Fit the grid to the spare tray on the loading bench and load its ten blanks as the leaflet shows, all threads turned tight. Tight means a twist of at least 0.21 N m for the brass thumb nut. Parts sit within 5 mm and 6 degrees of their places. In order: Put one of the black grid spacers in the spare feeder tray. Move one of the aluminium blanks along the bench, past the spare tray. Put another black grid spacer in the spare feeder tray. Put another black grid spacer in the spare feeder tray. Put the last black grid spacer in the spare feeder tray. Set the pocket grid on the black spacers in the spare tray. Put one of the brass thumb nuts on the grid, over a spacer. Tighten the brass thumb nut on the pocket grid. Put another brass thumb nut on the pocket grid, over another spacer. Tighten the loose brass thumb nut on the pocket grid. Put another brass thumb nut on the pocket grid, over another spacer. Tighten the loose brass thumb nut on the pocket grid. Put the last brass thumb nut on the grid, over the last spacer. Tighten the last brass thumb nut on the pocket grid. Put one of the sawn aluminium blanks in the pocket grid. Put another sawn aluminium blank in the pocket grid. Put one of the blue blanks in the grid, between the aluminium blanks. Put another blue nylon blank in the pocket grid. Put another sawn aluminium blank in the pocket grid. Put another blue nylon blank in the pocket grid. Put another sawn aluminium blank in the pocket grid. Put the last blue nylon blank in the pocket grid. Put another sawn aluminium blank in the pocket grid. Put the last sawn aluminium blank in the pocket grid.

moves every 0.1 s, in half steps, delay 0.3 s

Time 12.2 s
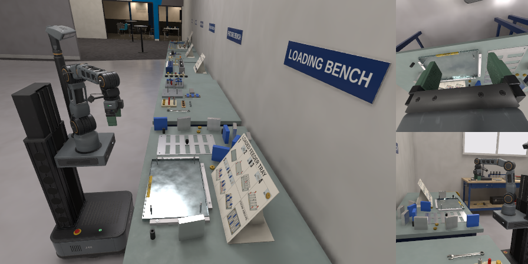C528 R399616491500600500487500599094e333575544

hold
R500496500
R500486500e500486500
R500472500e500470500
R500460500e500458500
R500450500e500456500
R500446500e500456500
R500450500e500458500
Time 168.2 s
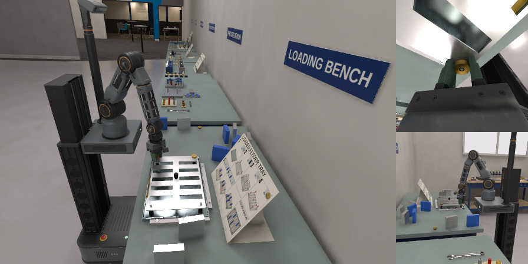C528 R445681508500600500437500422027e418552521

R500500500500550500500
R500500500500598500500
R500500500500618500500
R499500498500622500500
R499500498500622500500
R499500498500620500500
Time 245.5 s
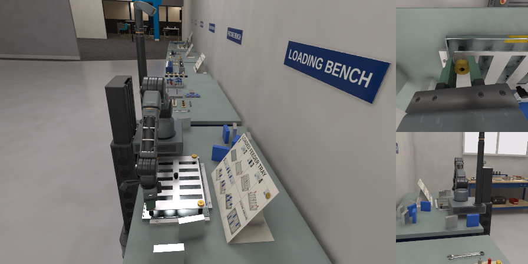C528 R453678419500600499472501596027e451570482

R491500495
R494500492
R497500493
R500500494
R500498496
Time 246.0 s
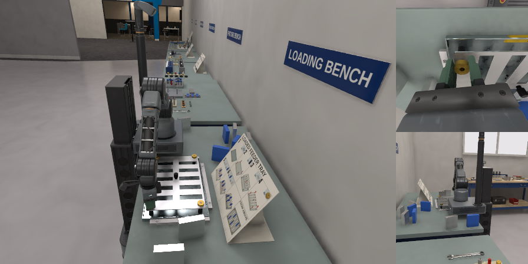C528 R452678419500600500473500596027e451571481

R501498497
R501498502
R500498504
R498500501
R496500500
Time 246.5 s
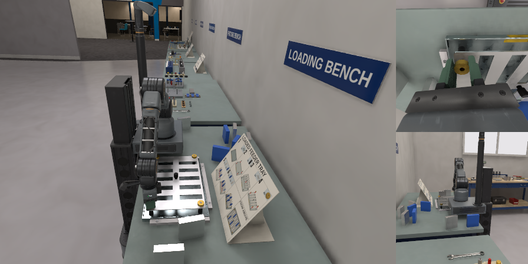C528 R453678419499600500473499596027e451571481

R495502498
R496502500
hold
R496502500
hold
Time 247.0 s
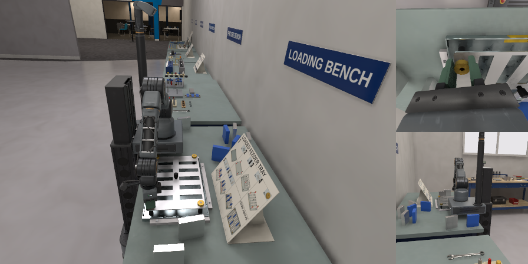C528 R452678419499600500473500596027e451571481

hold
R496506500
R496510500500508500500
R496510500500548500500
R496504500501594502500
R496500502501618502500
R496498502500622500500
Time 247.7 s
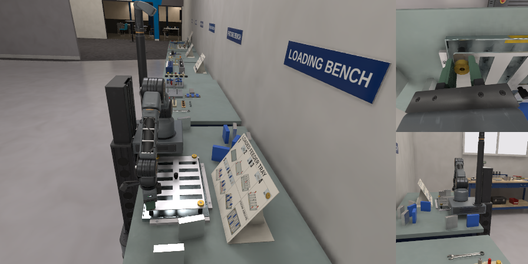C528 R452679419500600500475500597027e451572481

R496498502500622500500
R496498502501622502500
R496498502501624502500
R499498503500622500500
R499498503500622500500
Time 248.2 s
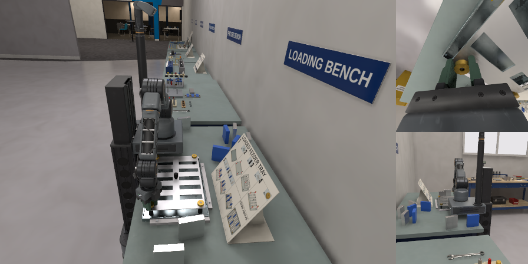C528 R453680419500600500566500575027e451572481

R499498503500622500500
R501498502500622500500
R501498502500622500500
R500498500500622500500
R500498500500622500500
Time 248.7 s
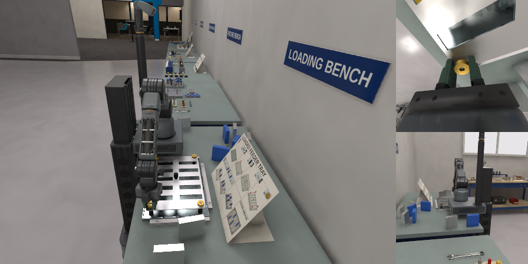C528 R453680419501600500596499474027e451572481

R500498500500622500500
R502498499500620500500
R501498497500620500500
R501498497500620500500
R499498498500620500500
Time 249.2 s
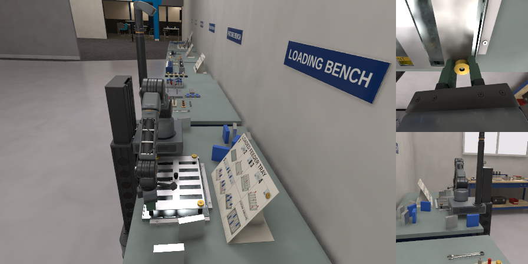C528 R453680419501600500508499400027e451572481

R499498498500614500516
R499498498500572500500
R501498497500526500500
R499500498
R500502500500500500500
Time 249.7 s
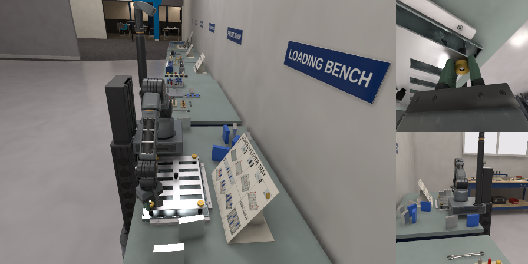C528 R453680419500600499418500443027e451572481

hold
hold
hold
R501498502500452500500
R499498503502406499500
R499500503502386499500
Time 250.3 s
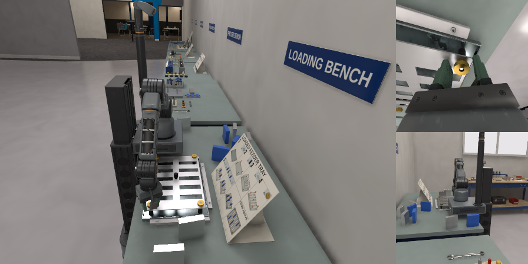C528 R453680419500600499415500447043e451572480

R500500500500386500500
R500500500498384501500
R500500500500386500500
R500500500500386500500
R500500500500386500500
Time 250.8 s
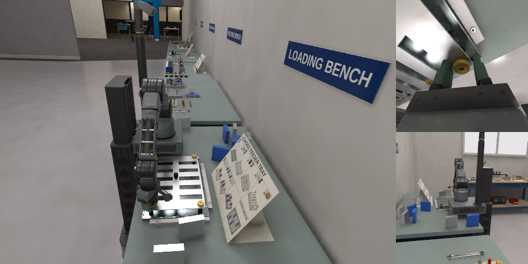C528 R452680419500600500474500403043e451572481

R500500500500384500500
R500500500500384500500
R500500500500386500500
R500500500500386500500
R500500500500386500500
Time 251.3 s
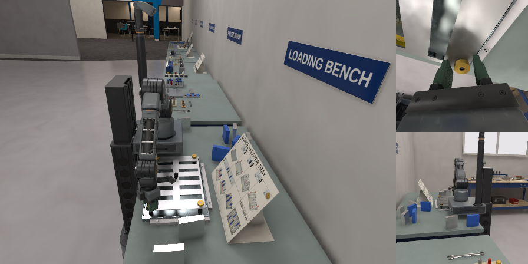C528 R452680419500600500572500430043e451572481

R500500500500386500500
R500500500500386500500
R500498500500384500500
R500498500500384500500
R500500500500386500500
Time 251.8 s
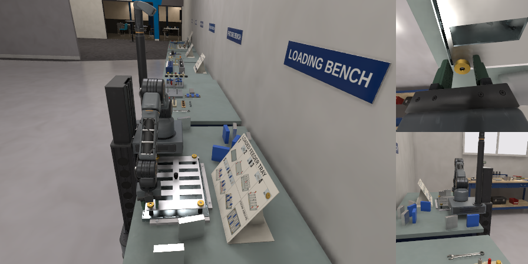C528 R452680419500600500596500528043e451572480

R500500500500386500500
R500500500500384500500
R500500500500384500500
R500500500500384500500
R501500502500386500500
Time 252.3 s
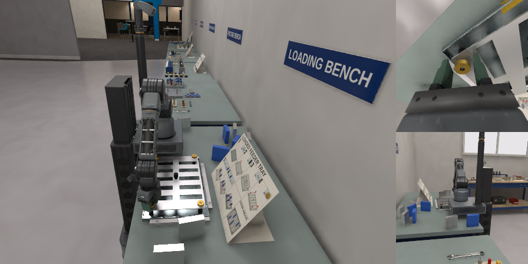C528 R452680419500600500523500597043e451572480

R501500502499386498500
R500500500499386498500
R499500498500392500460
R500500500500432500460
R500500500500474500460
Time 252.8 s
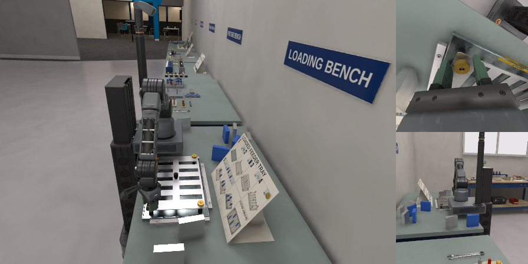C528 R453680419500600500427500568043e451572481

R500500500
R500500500500500500466
hold
hold
hold
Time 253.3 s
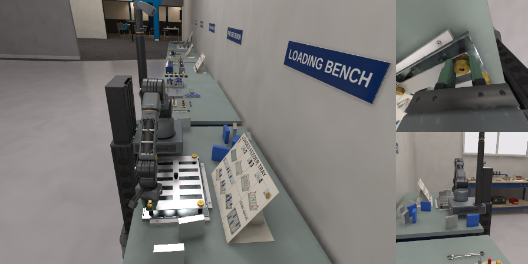C528 R453680419500600500402500522028e451572480

R500500500500548500500
R500500500500594500500
R500500500500614500500
R500500500500614500500
R500500500500616500500
R500500500500616500500
